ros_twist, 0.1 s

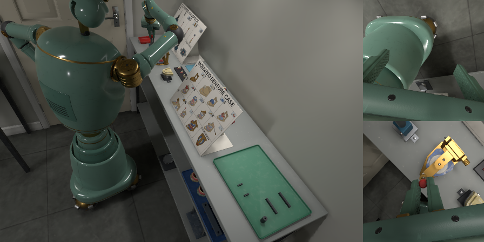R 595 -30 1054, 29 9 -95, 32 -95 1, 12. L 113 339 650, -8 -26 -96, 96 24 -15, 110. Base. Camera -574 -778 1744, 64 25 -72, 47 -88 11

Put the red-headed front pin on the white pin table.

right_twist: {linear: {x: -0.014, y: 0.014, z: -0.012}, angular: {x: 0.06, y: -0.05, z: 0.00}}
right_gripper: {position: 0.000}
left_twist: {linear: {x: 0.000, y: 0.000, z: 0.000}, angular: {x: 0.00, y: 0.00, z: 0.00}}
left_gripper: {position: 0.110}
cmd_vel: {linear: {x: 0.000, y: 0.000}, angular: {z: 0.00}}
